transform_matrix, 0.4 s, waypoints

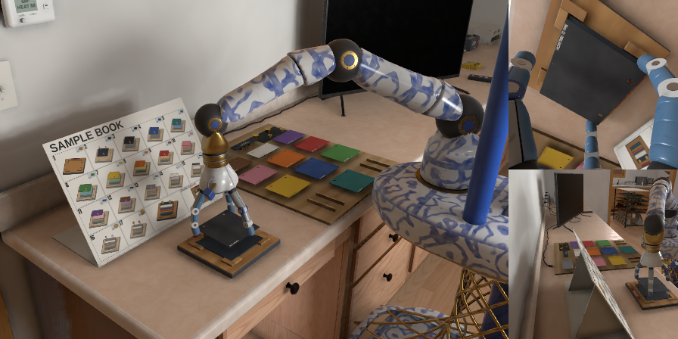R 410 475 827, -11 0 -99, 99 1 -11, 131, tips 0 -82 147, 61 31 149, -62 32 149. Base. Camera -313 1235 1492, 57 -69 -45, -77 -64 1
matrix: -0.010 0.993 -0.114 0.410 1.000 0.010 -0.002 0.475 -0.001 -0.114 -0.993 0.827; gripper: 0.131; thumb: 0.000 -0.082 0.147; index: 0.061 0.031 0.149; middle: -0.062 0.032 0.149
base: 0.000 0.000 0.000

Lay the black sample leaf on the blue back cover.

matrix: -0.010 0.993 -0.114 0.410 1.000 0.010 -0.002 0.475 -0.001 -0.114 -0.993 0.823; gripper: 0.116; thumb: 0.000 -0.083 0.147; index: 0.046 0.029 0.151; middle: -0.049 0.030 0.151
